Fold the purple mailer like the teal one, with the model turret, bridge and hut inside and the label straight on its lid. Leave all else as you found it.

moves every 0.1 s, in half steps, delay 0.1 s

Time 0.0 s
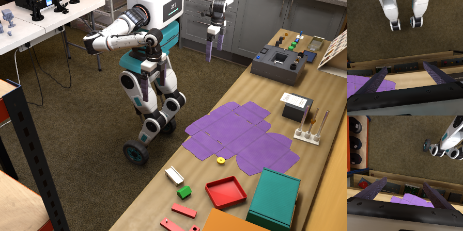C540 R486718548500600500551500586128e420673577 L560719637500600500550500586128e579664708

hold
B500500497
B500500490
B500500481
R498500500 B500500471
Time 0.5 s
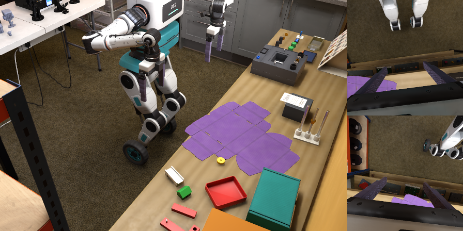C540 R482718548500600500553500585128e417673578 L558719634500600500553500585128e579664705

L498500498 B500500461
R498500500 B500500452
B500500445
R498500500 B500500438
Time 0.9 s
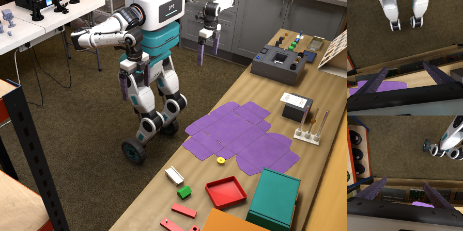C540 R463718548500600500563500578128e405673584 L549719625500600500563500578128e579664695

B500500432
R498500500 B500500427
B500500424
B500500422
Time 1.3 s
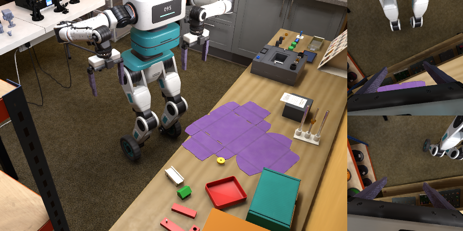C540 R430718554500600500578500563128e381674601 L531719610500600500578500563128e574664674

B500500420
B500500420
L498500500 B500500421
B500500424
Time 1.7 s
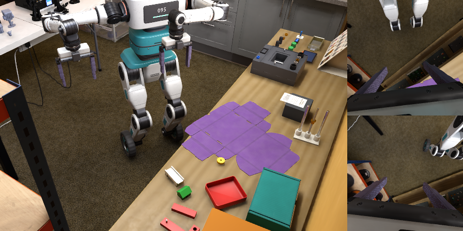C540 R391718572500600500592500539128e355674634 L503719599500600500592500540128e560664645

R500500500 B500500428
B500500433
B500500438
B500500445
